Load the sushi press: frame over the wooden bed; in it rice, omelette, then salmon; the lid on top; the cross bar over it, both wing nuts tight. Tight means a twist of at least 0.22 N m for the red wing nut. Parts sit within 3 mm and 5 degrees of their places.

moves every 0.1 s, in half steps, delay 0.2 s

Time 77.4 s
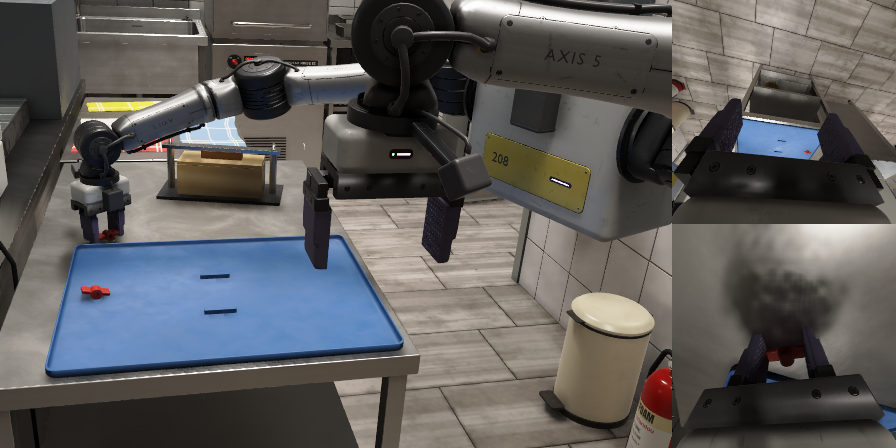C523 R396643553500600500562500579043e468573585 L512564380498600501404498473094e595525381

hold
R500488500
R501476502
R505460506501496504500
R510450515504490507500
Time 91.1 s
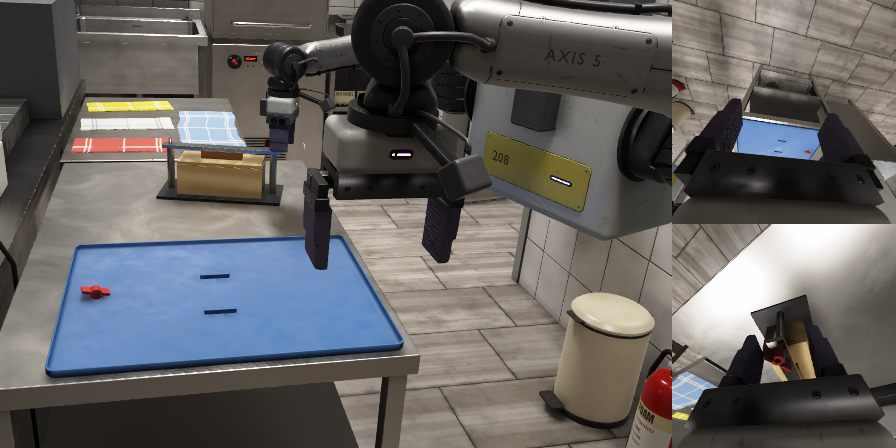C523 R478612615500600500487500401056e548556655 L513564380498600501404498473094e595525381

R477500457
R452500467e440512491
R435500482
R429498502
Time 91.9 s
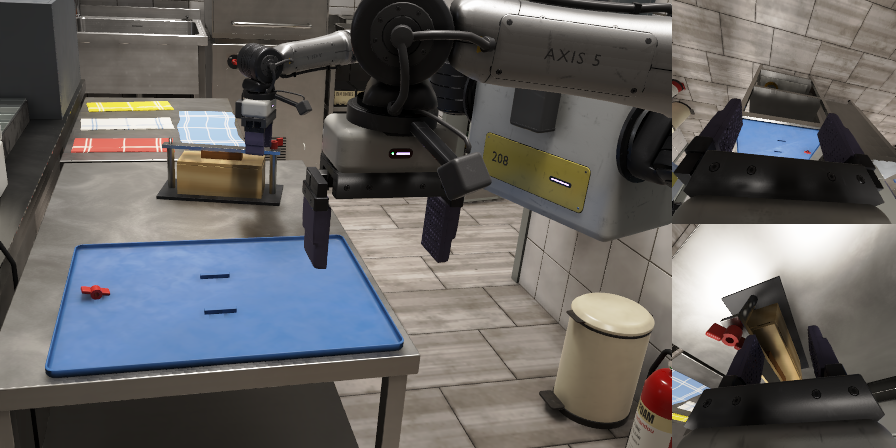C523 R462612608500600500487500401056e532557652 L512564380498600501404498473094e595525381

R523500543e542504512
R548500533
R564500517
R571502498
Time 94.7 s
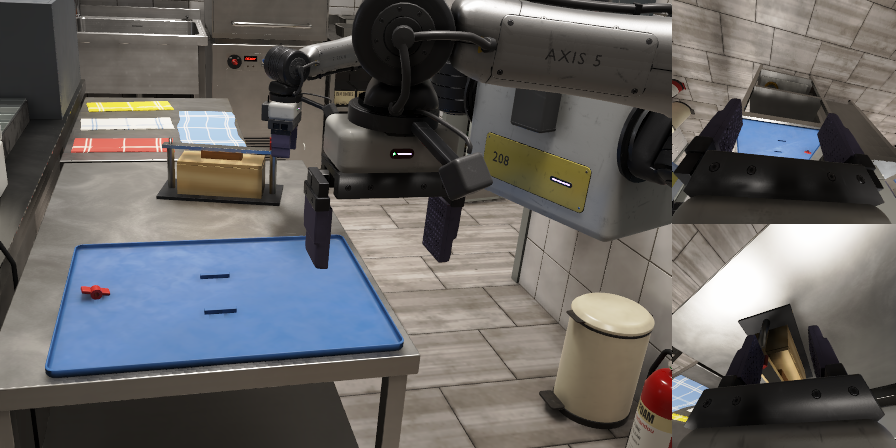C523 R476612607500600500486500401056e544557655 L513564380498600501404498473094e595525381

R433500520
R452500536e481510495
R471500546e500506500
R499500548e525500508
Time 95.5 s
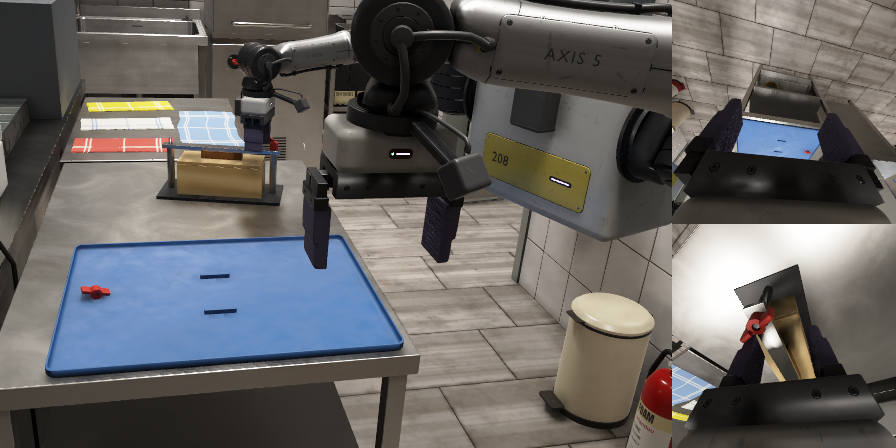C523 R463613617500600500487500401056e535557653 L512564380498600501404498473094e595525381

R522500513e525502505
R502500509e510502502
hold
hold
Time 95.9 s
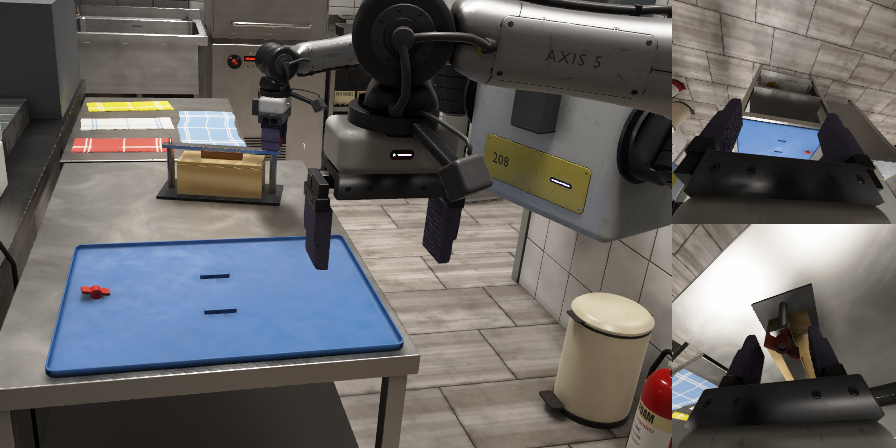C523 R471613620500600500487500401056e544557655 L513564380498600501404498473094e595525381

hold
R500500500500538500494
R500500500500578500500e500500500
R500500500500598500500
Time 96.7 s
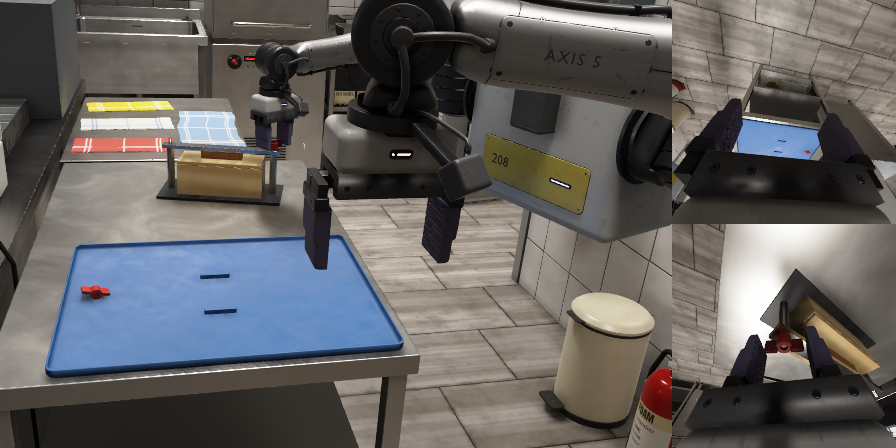C523 R471613620500600500429500429050e544556655 L512564380498600501404498473094e595525381

R500500500500500500492
hold
R500500500500500500492
hold
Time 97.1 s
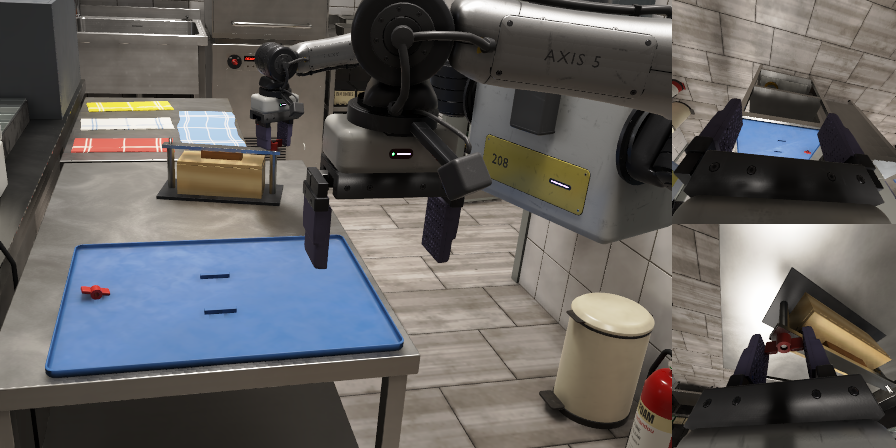C523 R471613620500600500426500433044e544556655 L512564380498600501404498473094e595526382

R500500500500506500492
R500500500500536500500e497504500
R500500500500570500500
R500500500500590500500e500502500
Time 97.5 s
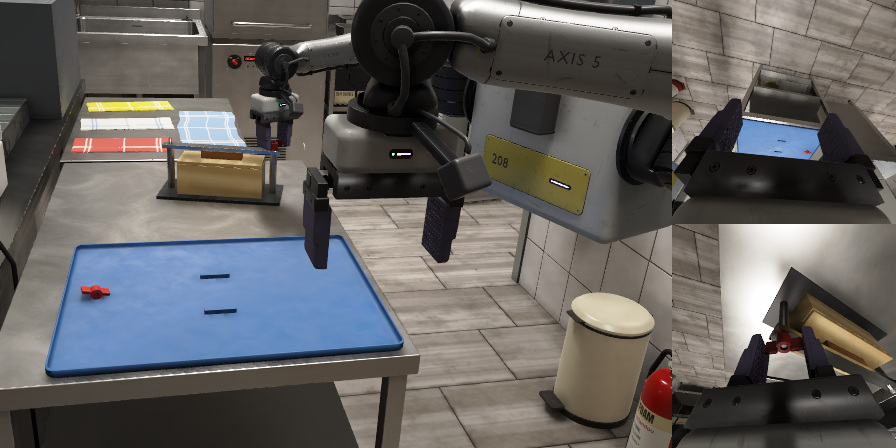C523 R471613620500600500420500440043e544557655 L512564380498600501404498473094e595525381

R500500500500592500500
R500500500500594500500e500502500
R500500500500592500500
R500500500500582500500e500504500
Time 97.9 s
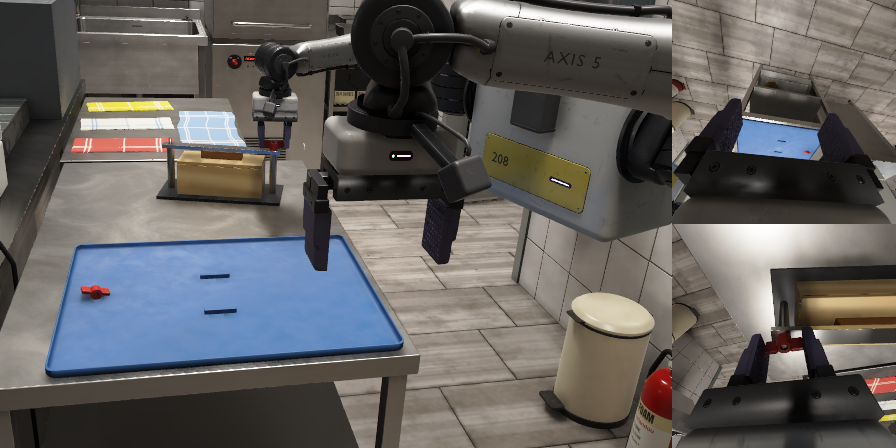C523 R471613620500600500400500492043e544557655 L512564380498600501404498473094e595525381

R500500500500570500500
R500500500500566500500
R500500500500566500500e500504500
R500500500500564500500
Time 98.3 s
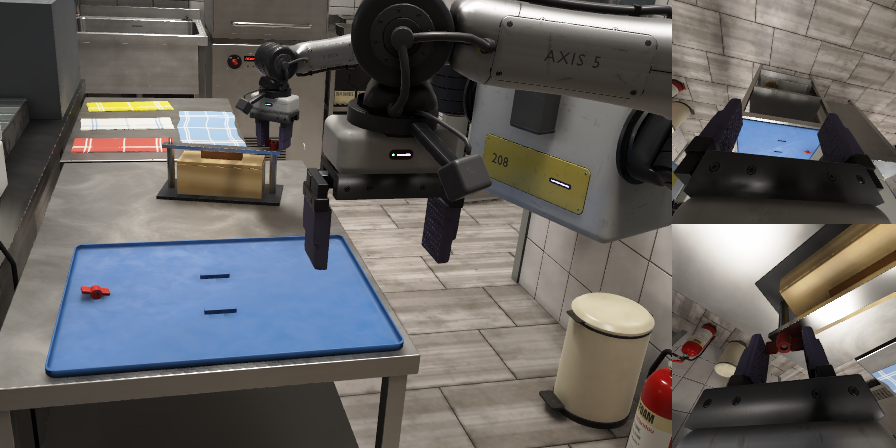C523 R471613620500600500411500545043e544557655 L512564380498600501404498473094e595525381

R500500500498556501500
R500500500500540500500
R500500500500524500500
hold
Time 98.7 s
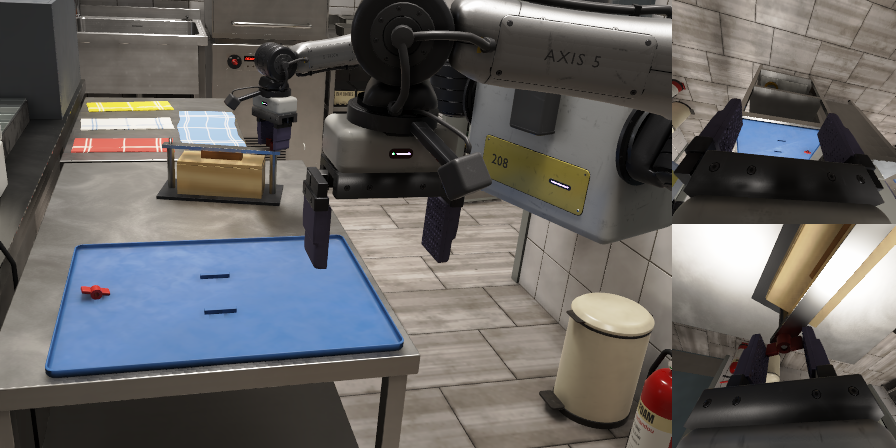C523 R471613620500600500435500576044e544557655 L512564380498600501404498473094e595526382

R500500500
hold
hold
R500500500500502500513
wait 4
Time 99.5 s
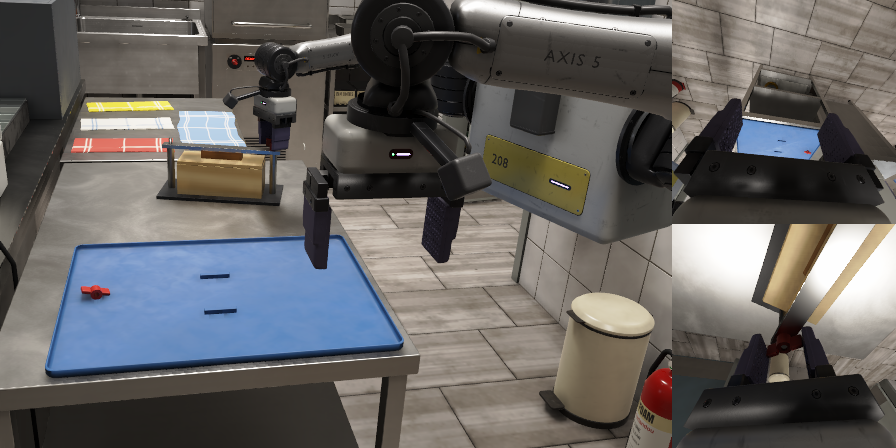C523 R471613620500600500440500580043e544557655 L512564380498600501404498473094e595526382

hold
R500494500
R500484500
R499466496500498500500
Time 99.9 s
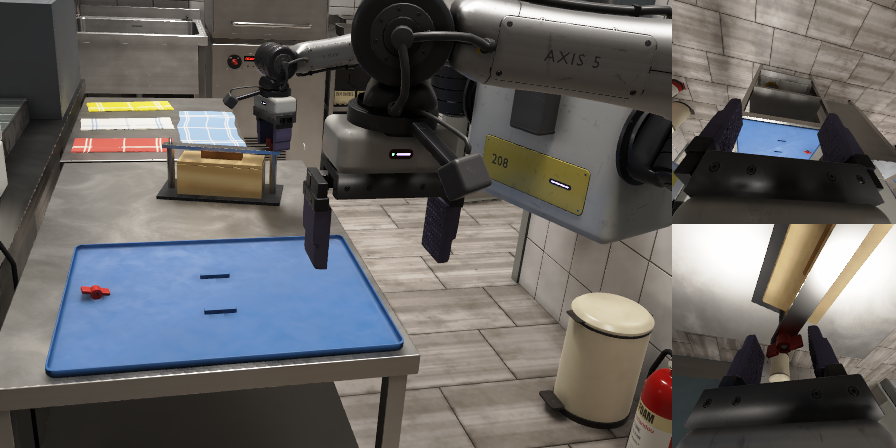C523 R471613620500600500441500580056e544557655 L512564380498600501404498473094e595526382

R497450490498496501500e497502500
R487444472495492504500e485506497
R473452447492484506500e466504494
R463470422492476509500e448510491
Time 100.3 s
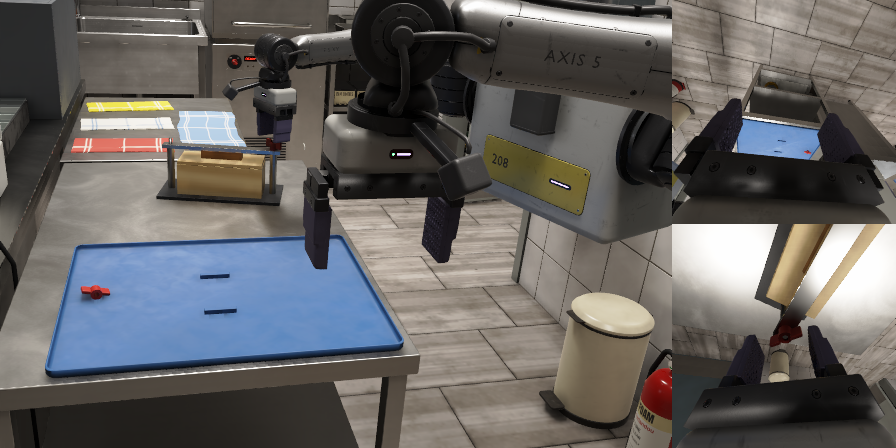C523 R470605619499600499439500579056e544557654 L512563380498600501404498473094e595525381

R453482404489470512500
R448494392485468513500
R447500388485466513500
R449504389483466511495
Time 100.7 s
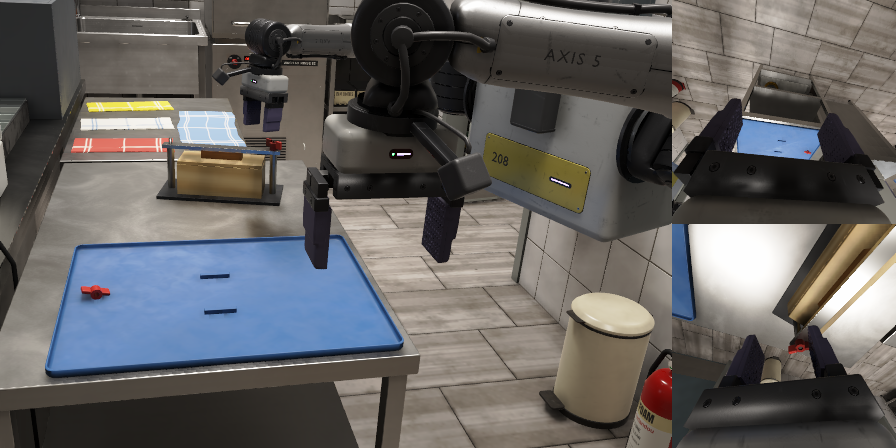C523 R462599602493599492426500568056e531558652 L512564380498600501404498473094e595525381

R450506391483466511500
R450510391482466510500
R451514389484466509500
R451518389482468507500
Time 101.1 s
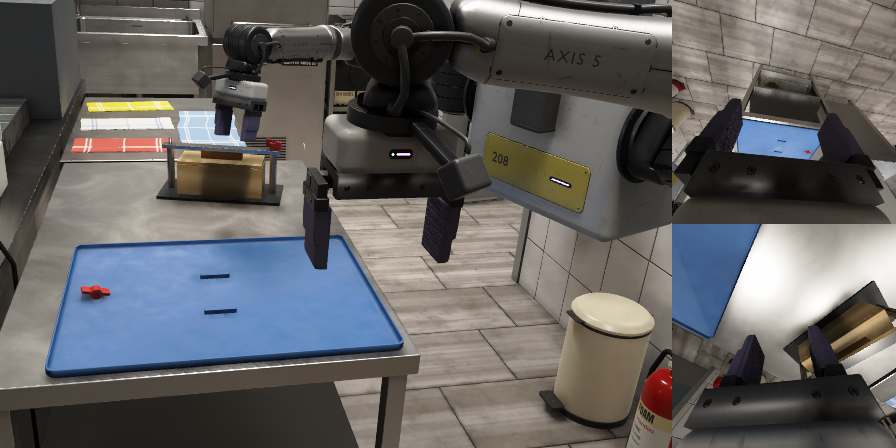C523 R453600583489597480414501551056e518559647 L512564380498600501404498473094e595525381

R451520389481468505500
R451522392481466505500
R451526392481466505500
R452528394480468504500
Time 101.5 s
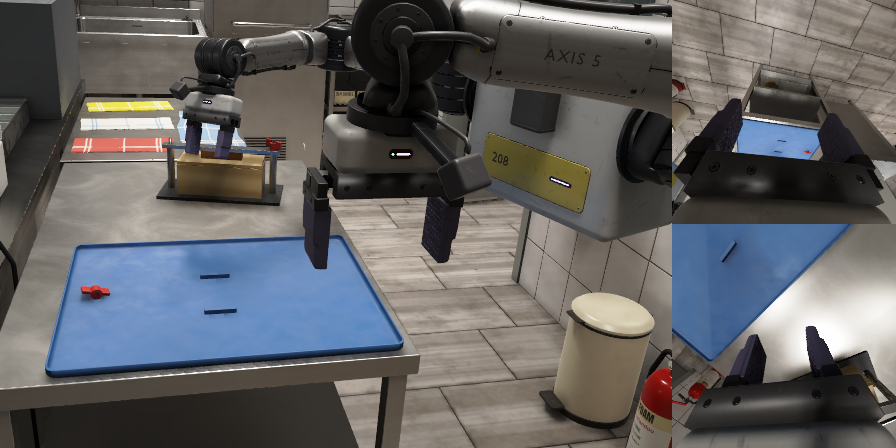C523 R441604557492593464403501526051e497560633 L512564380498600501404498473094e595525381

R454532395481470503500e431508427
R455536397481468503500
R455536397480468501500
R456542398482468500500
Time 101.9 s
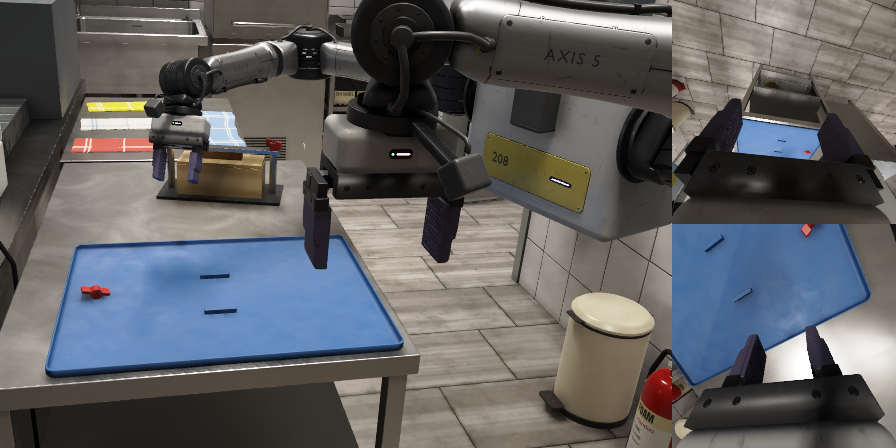C523 R433609538498588453400501506051e486562622 L512564380498600501404498473094e595525381

R458544400483470499500
R459546401483470496500
R459548401483470496500
R460548406483472496500
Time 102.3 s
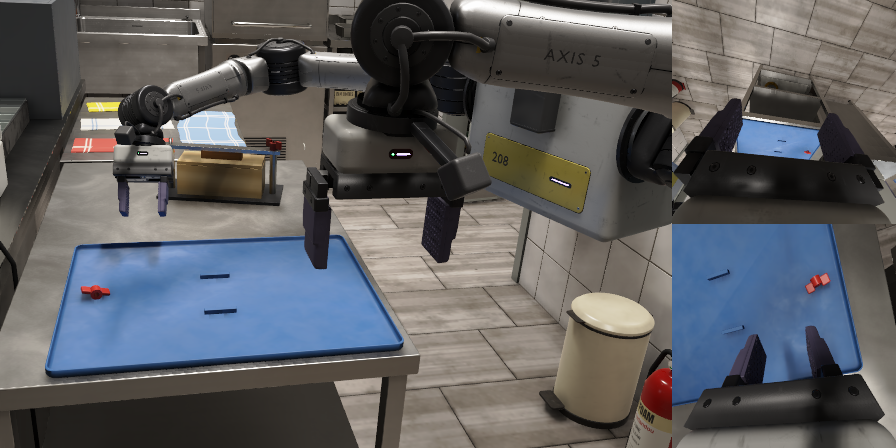C523 R423618515512580442402501480051e471570597 L512564380498600501404498473094e595525381

R463548413485474497500
R472538432489480496500
R482524457493486498500
R489512481496492498500
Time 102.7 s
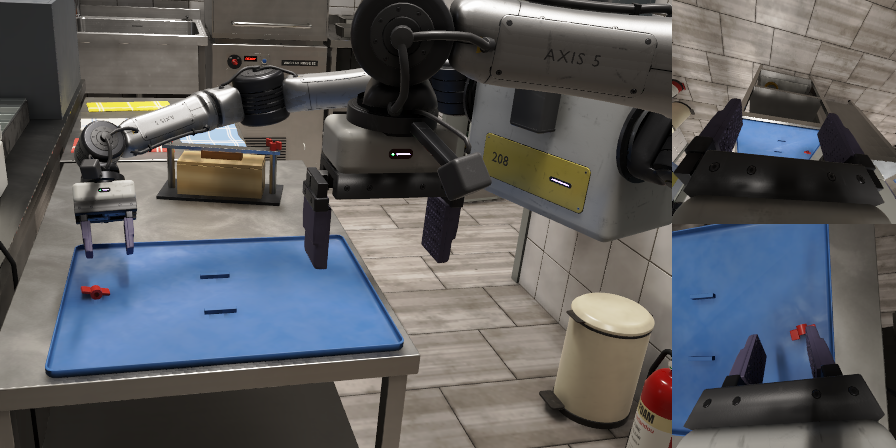C523 R415628496527573437408500461051e466579571 L512564380498600501404498473094e595525381

R495506494
R497504497
hold
hold
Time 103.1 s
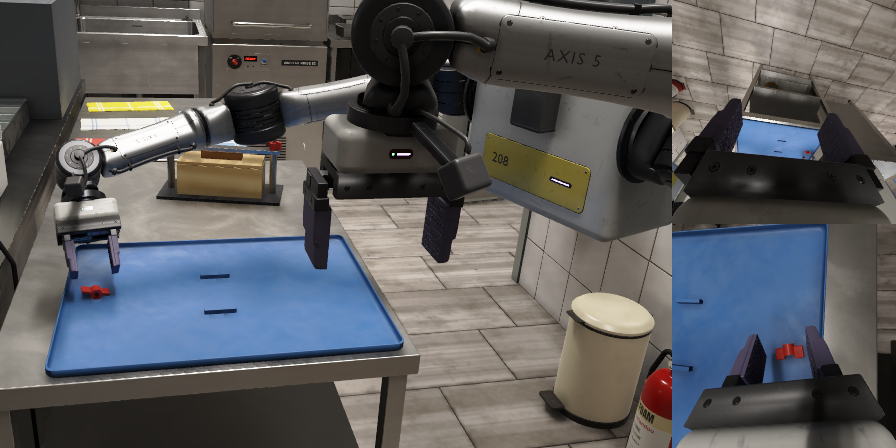C523 R413630491531571436410500456051e466581564 L512564380498600501404498473094e595525381

hold
R498508504
R497518503
R498530501
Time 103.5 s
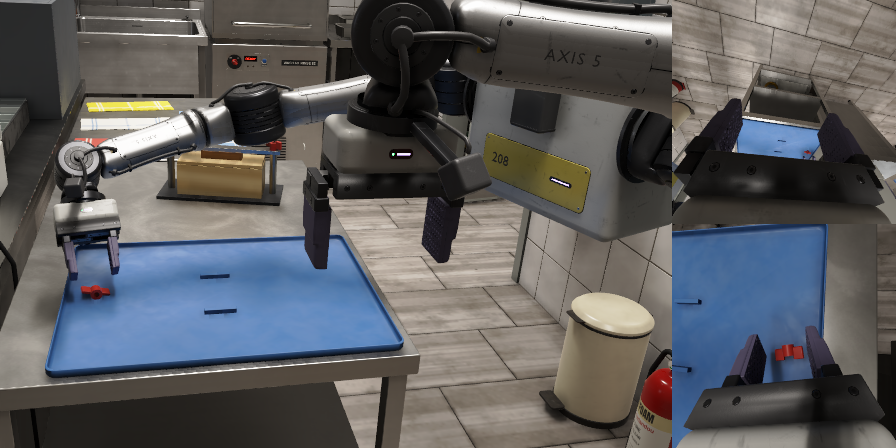C523 R413631492531571436410500457051e466581564 L512564380498600501404498473094e595525381

R500536500498500501500
R500530500
R500516500
R500504500
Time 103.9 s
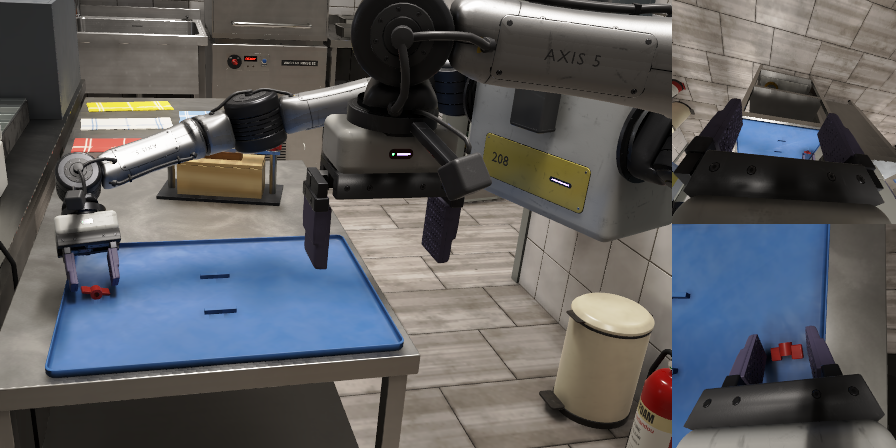C523 R413637492531571436410500457051e467585561 L512564380498600501404498473094e595525381

R500502500
hold
R500502500500500500460
R500500500500500500460
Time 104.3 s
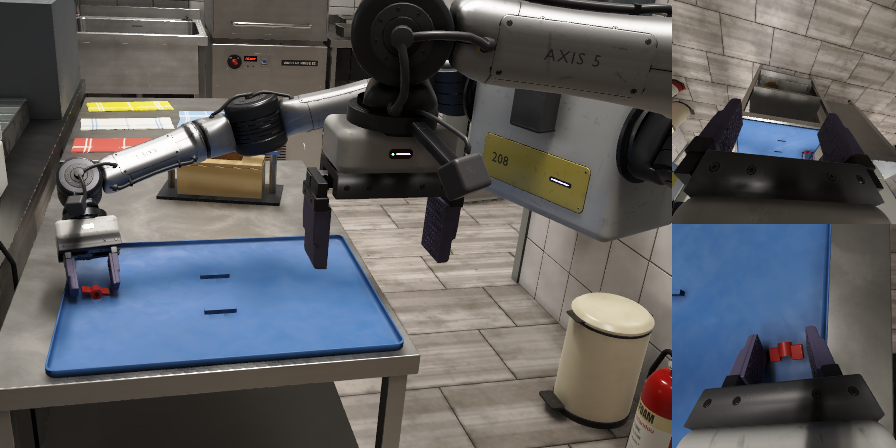C523 R413638492530571436410500457051e467585561 L512564380498600501404498473094e595525381

R500500500500500500460
R500500500500500500460
R500500500500500500490
R500500500500500500490
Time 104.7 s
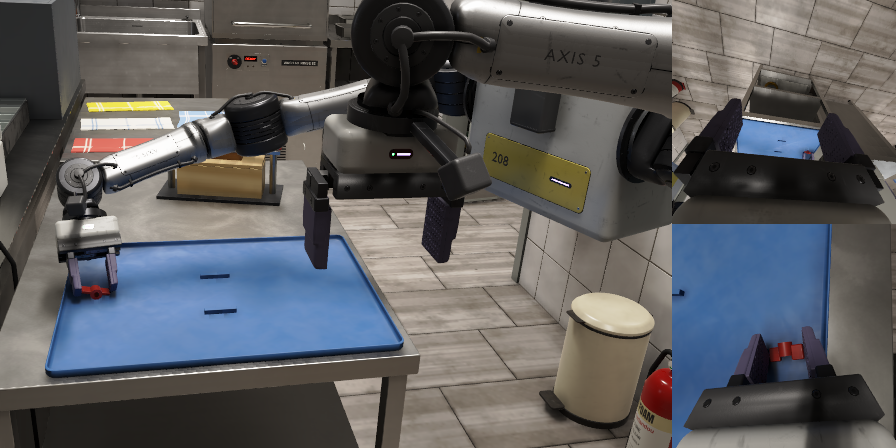C523 R413638492530571436410500457043e467585561 L512564380498600501404498473094e595525381

R500500500500500500490
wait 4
R500488500
R500476503
R499454511504502502500
R498440525508504504500
R497432549516508507500
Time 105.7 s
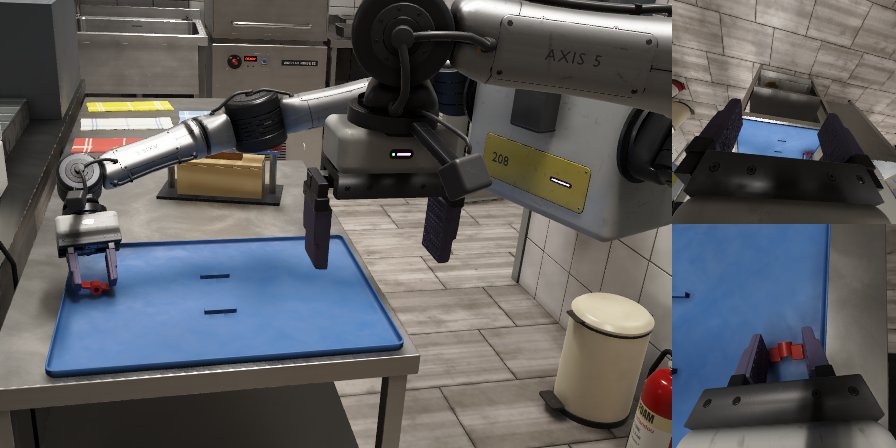C523 R413635492530571436410500457043e467584562 L512564380498600501404498473094e595525381

R497436574525512511500e498436588
R498440593530516511500
R497446602533516511500
R498452606536516512500
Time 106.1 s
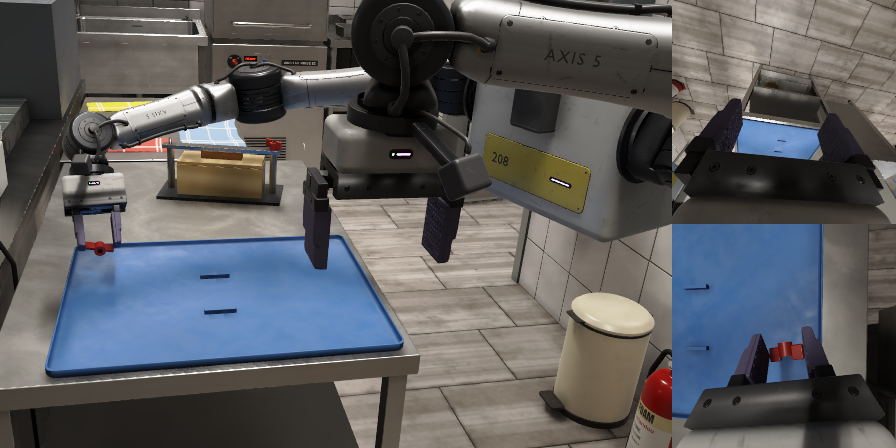C523 R412622503522580445407500463043e466574576 L512564380498600501404498473094e595525381

R498456603537516510500
R498458606538516507500
R496460608538516507500
R496464608538516507500
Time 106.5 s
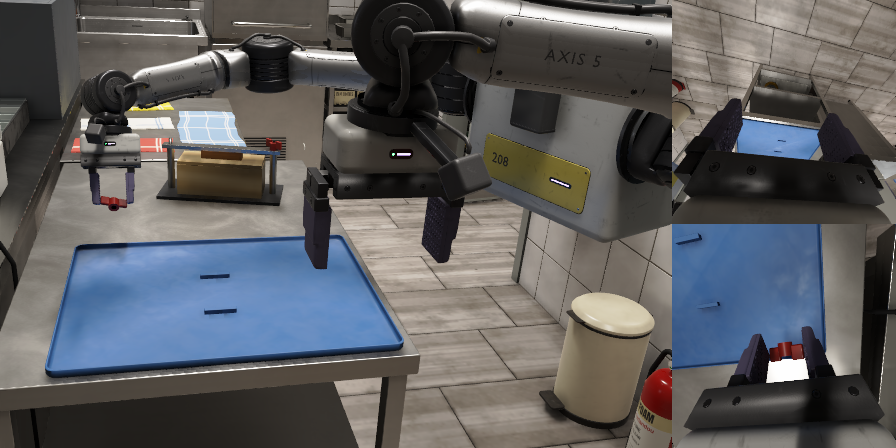C523 R412611528508594468403500476043e470561595 L512564380498600501404498473094e595525381

R498466606538516507500
R501470607538518505500
R501472607538518505500e517476533
R499476608539516503500
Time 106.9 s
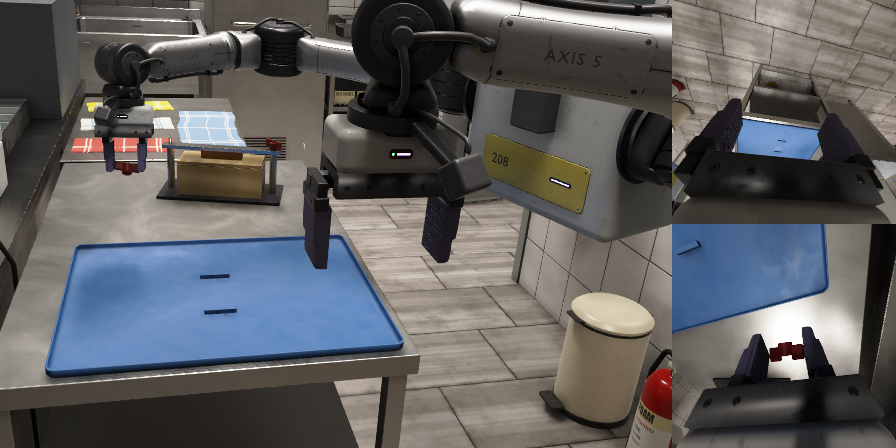C523 R412605547502599489401500486043e473557603 L512564380498600501404498473094e595525381

R499478608538516502500
R501482607538516499500
R501484607538518499500
R501486607540516498500
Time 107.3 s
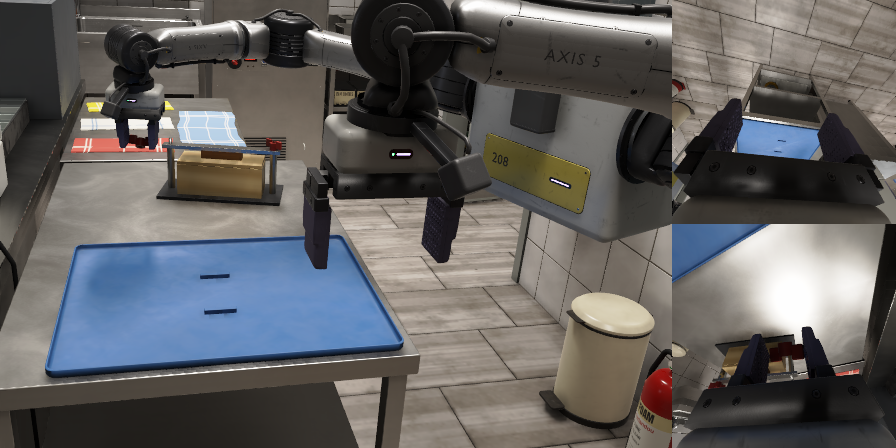C523 R412600569500599516400500498043e477553609 L512564380498600501404498473094e595525381

R501488607540516498500
R502492608539516496500
R504496607537518495500
R504500604537516495500
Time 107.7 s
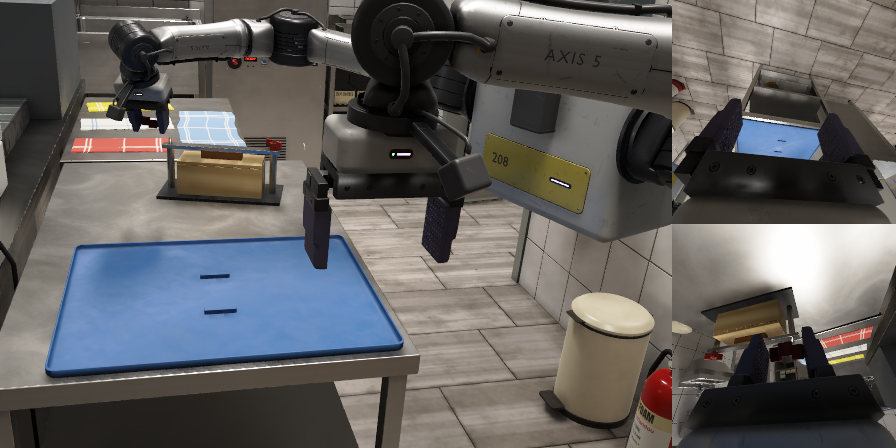C523 R412597594506589545401500512043e480553614 L512564380498600501404498473094e595525381

R502504598536516493500
R503518584532512494500
R502532564525510495500
R501550536513506497500
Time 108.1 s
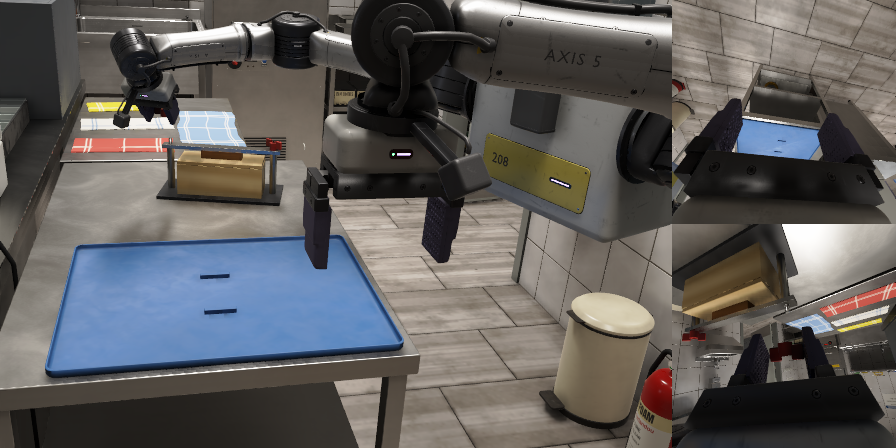C523 R413597612515577562403501522043e481554615 L512564380498600501404498473094e595525381

R500556516e492512491
R500544503e494504492
R500528500501500502500
R499514498
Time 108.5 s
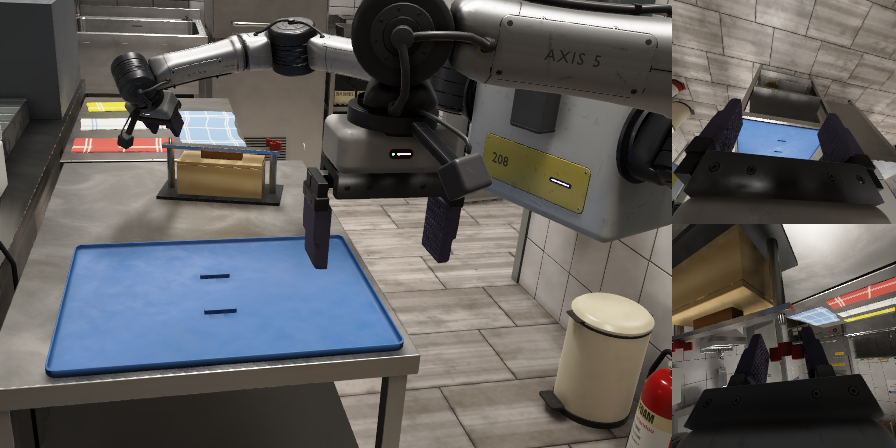C523 R413607619519571568403501526043e480557614 L512564380498600501404498473094e595525381

R500510500
hold
R500502500
hold
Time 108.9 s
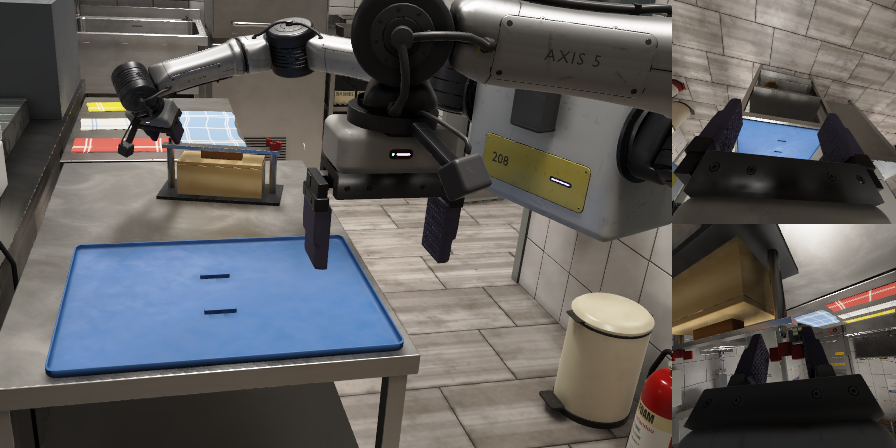C523 R413610619518571568403500526043e480558614 L512564380498600501404498473094e595525381

hold
R500502497499500498500
R502506496
R500506494
R500504497
R500502500
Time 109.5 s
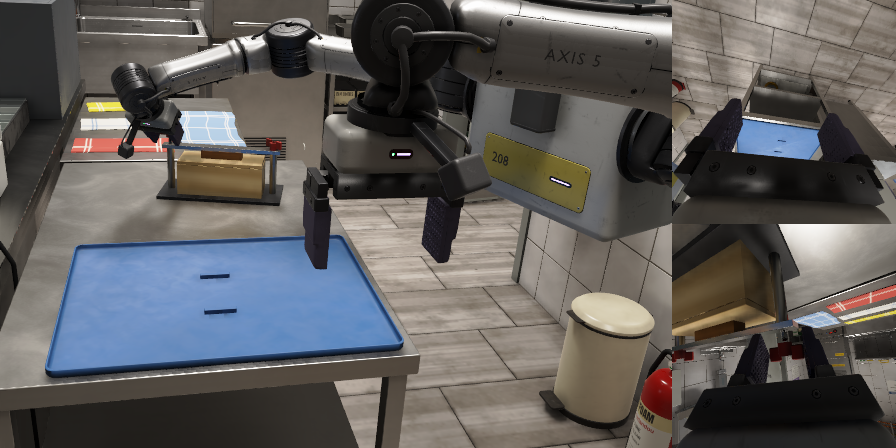C523 R413611618519571568403500526043e479558613 L512564380498600501404498473094e595525381

R501502502
R500504503
hold
hold
R500504500
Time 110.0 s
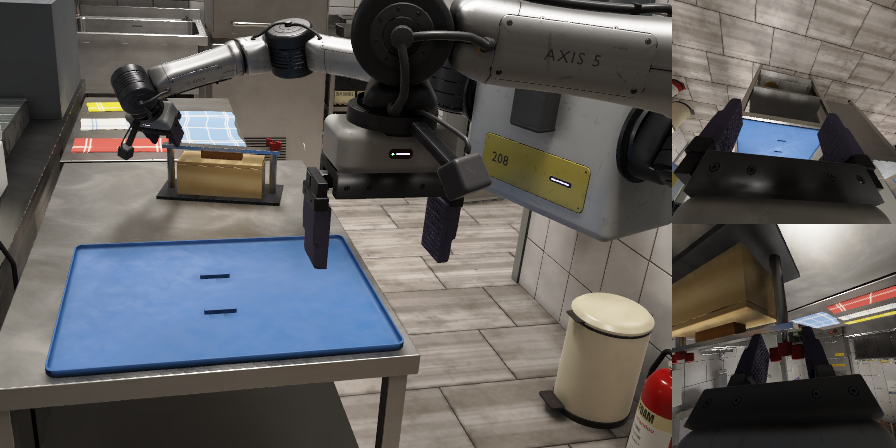C523 R413611618519571568403500526043e479558613 L512564380498600501404498473094e595525381

R500504500
hold
hold
hold
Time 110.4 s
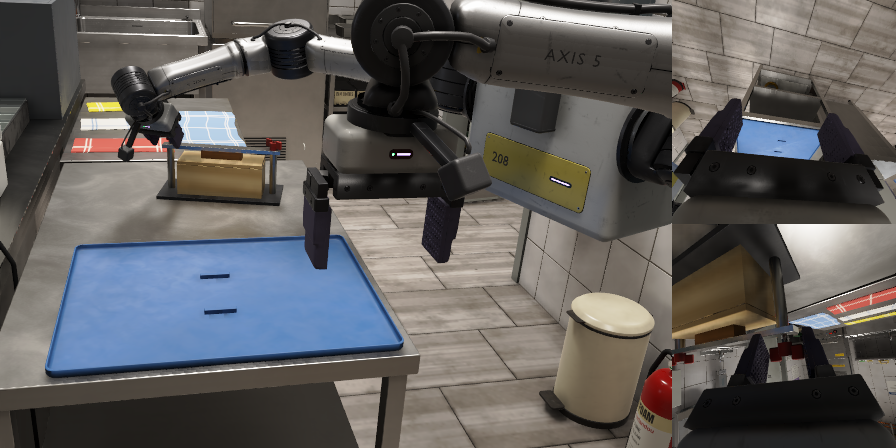C523 R413612618519571568403501526043e479558613 L512564380498600501404498473094e595525381

R500502500
R500506500
R500506500
R500506500500500500513
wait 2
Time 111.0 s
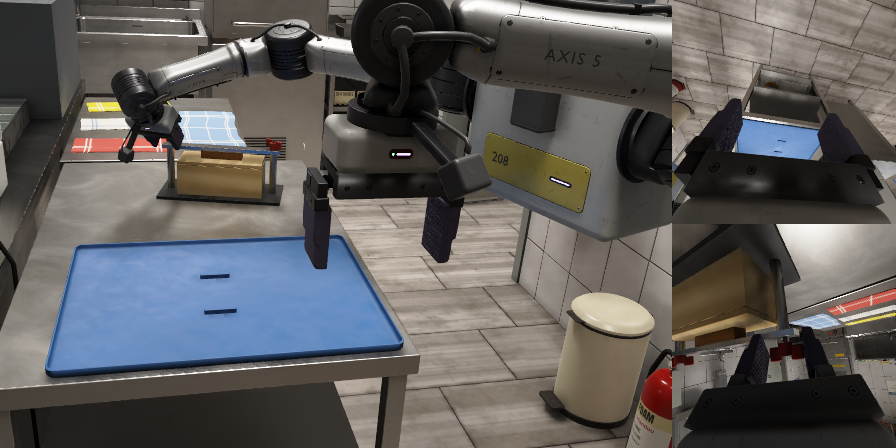C523 R413613618519571568403501526043e479559613 L512564380498600501404498473094e595525381

hold
hold
hold
R500500500498500501500
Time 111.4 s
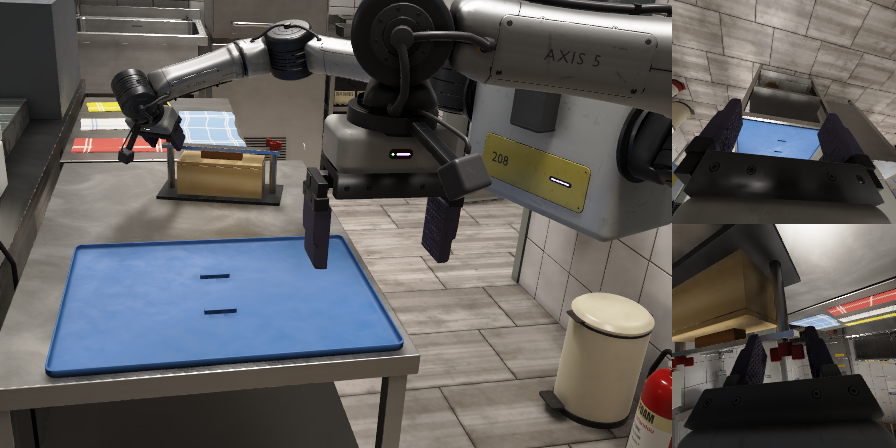C523 R413614618519571568403501526054e479559613 L512564380498600501404498473094e595525381

R500500500494500502500
R501498502487500503500
R500496503478500505500
R500496503470500507500
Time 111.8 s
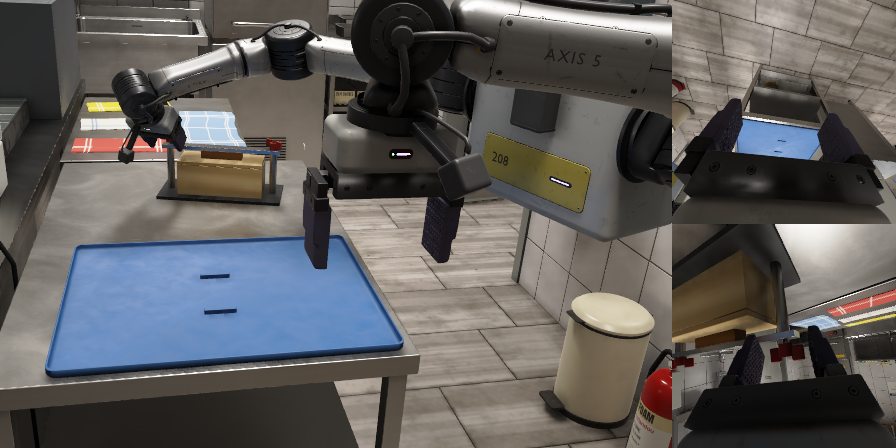C523 R413614618518572567403500526056e479559613 L512564380498600501404498473094e595525381

R501498504464498510500
R503498503462500511500
R501496504462500511500
R500496503461500509500
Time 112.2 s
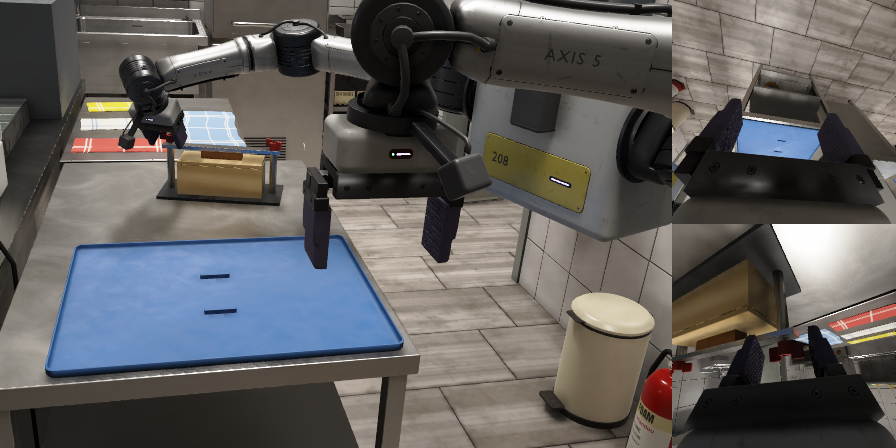C523 R413613619514585552403500525056e483558619 L512564380498600501404498473094e595525381

R500496503461500509500
R501498504462500511500
R503498503462500511500
R503498503465500508500
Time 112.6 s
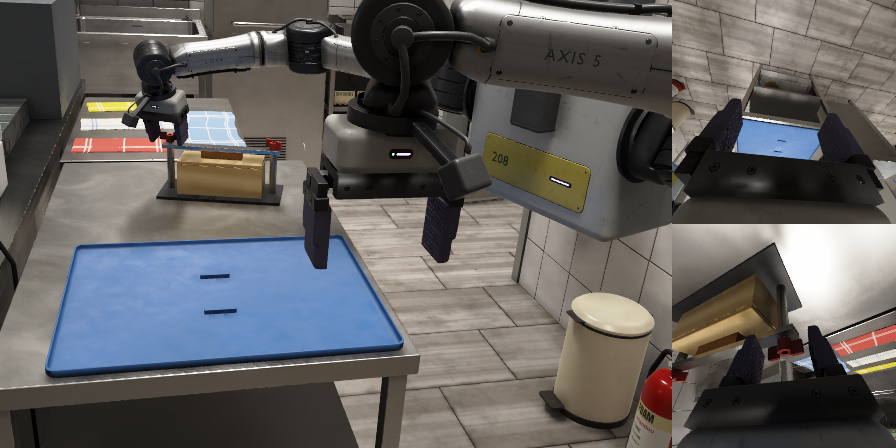C523 R413612619507597523403500525056e491559627 L512564380498600501404498473094e595525381

R498498501474500506500
R498498501485500504500
R500500500491500502500
R502500499496500501500
